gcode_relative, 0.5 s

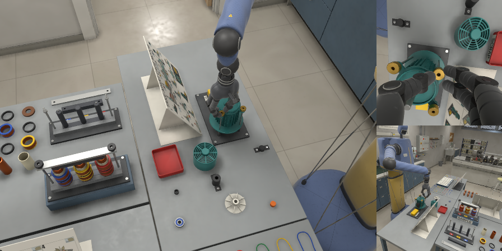R 677 -299 203, 0 0 -100, 100 8 0, 12, tips 0 -18 177, 15 17 178, -15 17 178. Base. Camera 1033 484 1357, -15 -54 -83, -96 27 0

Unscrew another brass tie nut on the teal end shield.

G91 G1 X0.5 Y0.1 Z-0.4 A0.1 B0.2 C-12.7 S11.8
M100 (thumb) 0.0 1.1 0.0
M100 (index) 0.0 -1.5 -0.3
M100 (middle) 0.0 -1.0 0.0
